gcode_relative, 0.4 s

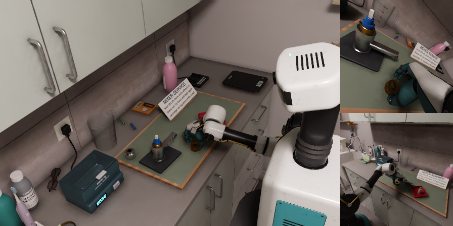R 454 -450 45, 1 0 -100, 92 -39 1, 53, tips 15 13 124, 24 81 126, 6 81 125, -10 40 66, -21 39 59. Base. Camera -9 564 1022, 40 -71 -59, -89 -45 -7

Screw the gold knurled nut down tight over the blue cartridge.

G91 G1 X-1.0 Y-0.5 Z-10.1 A-0.6 B0.0 C0.0 S37.0
M100 (thumb) 0.1 3.5 0.0
M100 (index) 0.0 -5.8 0.0
M100 (middle) 0.0 -4.9 0.0
